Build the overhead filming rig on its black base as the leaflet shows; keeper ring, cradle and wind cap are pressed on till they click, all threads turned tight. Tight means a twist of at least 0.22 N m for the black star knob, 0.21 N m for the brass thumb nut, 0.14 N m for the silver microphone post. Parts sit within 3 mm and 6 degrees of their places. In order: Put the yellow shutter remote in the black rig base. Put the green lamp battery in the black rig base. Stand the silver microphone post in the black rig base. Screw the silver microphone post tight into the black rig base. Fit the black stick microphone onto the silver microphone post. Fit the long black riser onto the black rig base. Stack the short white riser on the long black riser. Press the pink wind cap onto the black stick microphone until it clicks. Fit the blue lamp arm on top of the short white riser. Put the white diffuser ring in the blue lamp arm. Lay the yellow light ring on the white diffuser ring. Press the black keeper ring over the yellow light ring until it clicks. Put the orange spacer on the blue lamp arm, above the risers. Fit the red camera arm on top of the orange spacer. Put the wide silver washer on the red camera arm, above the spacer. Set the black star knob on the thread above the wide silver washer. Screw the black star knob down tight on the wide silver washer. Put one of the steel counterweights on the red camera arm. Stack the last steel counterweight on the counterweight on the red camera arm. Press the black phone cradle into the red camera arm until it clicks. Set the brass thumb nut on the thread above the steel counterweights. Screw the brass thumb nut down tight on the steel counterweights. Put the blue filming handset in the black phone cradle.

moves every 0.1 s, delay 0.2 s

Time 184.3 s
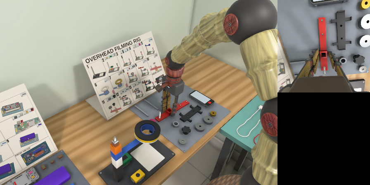C540 R537693449500600500561500421034e564553375

hold
hold
hold
hold
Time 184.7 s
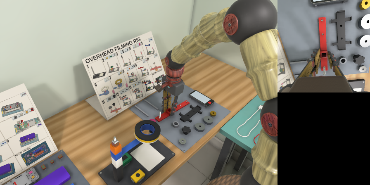C540 R537693449500600500561500421028e564553375

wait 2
R500489498
R497479497
R489466491
R481459483
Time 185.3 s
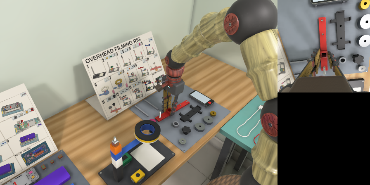C540 R537691449500600500561500421027e564552375

R473456476500499499500
R469457472
R466459468500499500500
R466460465500498501500
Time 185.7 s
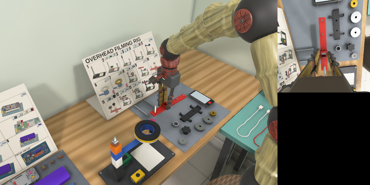C540 R529676442500600501561500421027e564546365

R468462463
R469463462
R469464461498499500500
R469464459498498500500
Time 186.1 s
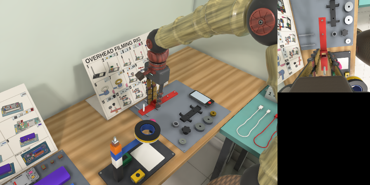C540 R516661428500600502563501422027e565540351

R470465458
R472466457499498501500
R473467456
R475468454499498501500
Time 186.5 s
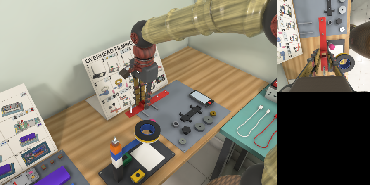C540 R503647412501600501564500423027e567536340

R476469453
R477469452499499500500
R478471451499499500500
R479474450499498500500
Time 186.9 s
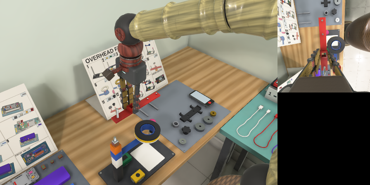C540 R493635394500600501566501425027e571534332

R481478448
R484484449
R489496458
R494507470
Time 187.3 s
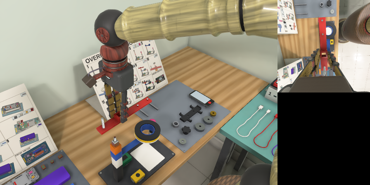C540 R485627376501600502567501426027e575533326

R498515485
R499515495
R501510500
hold
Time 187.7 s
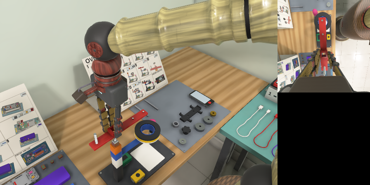C540 R482629363501600501567500426027e576533325

hold
hold
hold
hold
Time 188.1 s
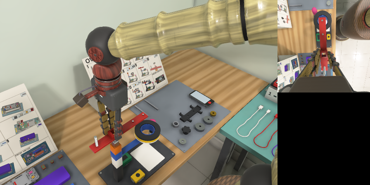C540 R482631364500600500567500426027e575533325

R502498501
hold
hold
hold
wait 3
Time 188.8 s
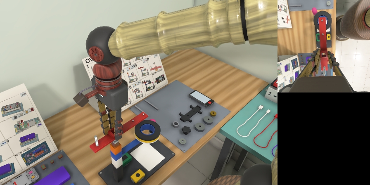C540 R482631364500600500567500426027e575533325

R502504499
R503509499
R503513499
R501512500
R501513500
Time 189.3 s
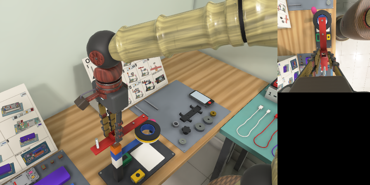C540 R482634363501600500567500426027e575533325

R502513500
R502512500
R502508500
R502504500
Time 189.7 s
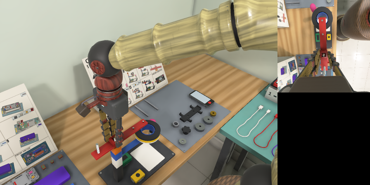C540 R482640363500600500567500426027e573534326

hold
hold
R501498500500500500500
hold
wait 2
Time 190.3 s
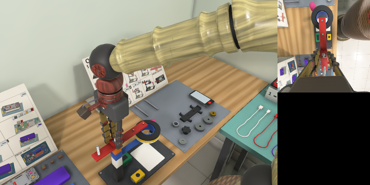C540 R482641363500600500567500426027e573534326

R502499500500500500511
hold
hold
hold
R501498500
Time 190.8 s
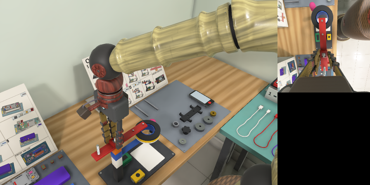C540 R482642363500600500567500426031e573534326

hold
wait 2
R502489500500500500506
R504479502
R509471511
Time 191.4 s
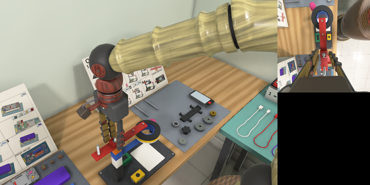C540 R482642363500600500567500426039e573534326

R517472521
R527481534
R536491542
R543502544
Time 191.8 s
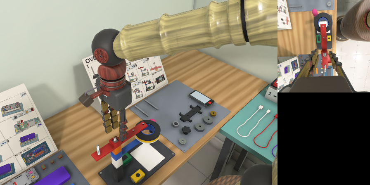C540 R485632367500600500567500426043e577533325

R546509541
R547517536
R548522533
R548527530
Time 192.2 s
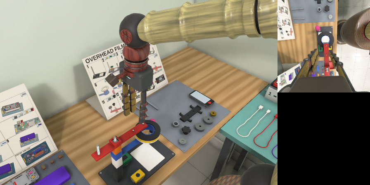C540 R500632384499600499567500426045e581533324

R548531527
R547535522
R546538519
R544541515
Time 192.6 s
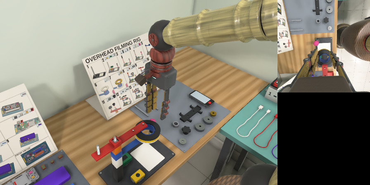C540 R519643396499600499567500426045e582534323

R542545513
R538549509
R533551506
R525551503
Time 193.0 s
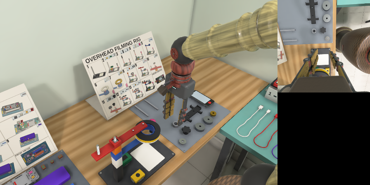C540 R536659403499600499567500426045e580535326

R517548502
R509538500
R504526499
R501512499
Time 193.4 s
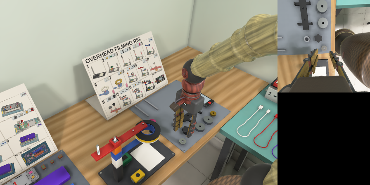C540 R546679405500600499567499426045e577538335

hold
hold
hold
hold
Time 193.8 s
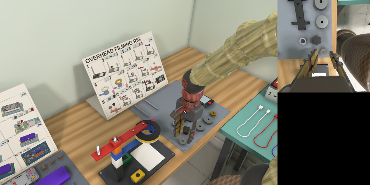C540 R547686405500600500567500426045e575540340

hold
hold
R500499499
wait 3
R501506500
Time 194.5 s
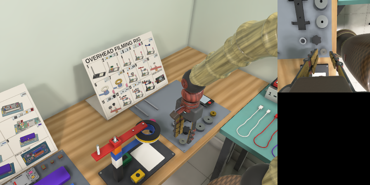C540 R547686405500600500567500426045e575540340

R500512500
R500515499500500501500
R500511499
R501506499
R501501499
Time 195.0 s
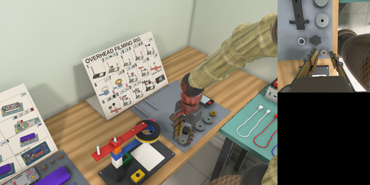C540 R546690405500600500567500426045e573541343

hold
hold
R501499500500500500475
hold
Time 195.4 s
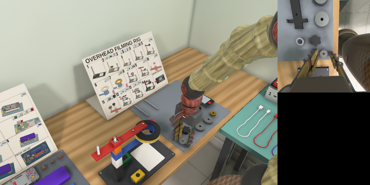C540 R547692405499600500567500426045e573542344

hold
hold
hold
hold
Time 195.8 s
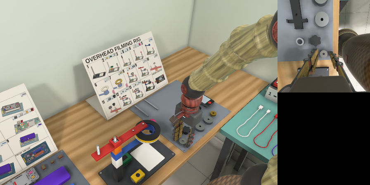C540 R547692405499600500567500426045e573542344

hold
hold
hold
hold
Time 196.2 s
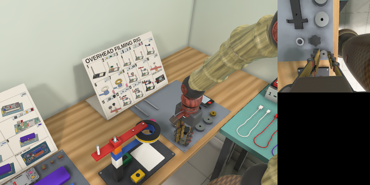C540 R547692405499600500567500426029e573542344

hold
hold
R500489499
R500478499
R499463498
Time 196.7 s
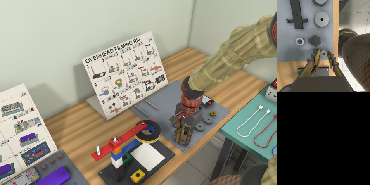C540 R547692405499600500567500426028e573542344

R497455496
R493446495
R489443492
R483443488
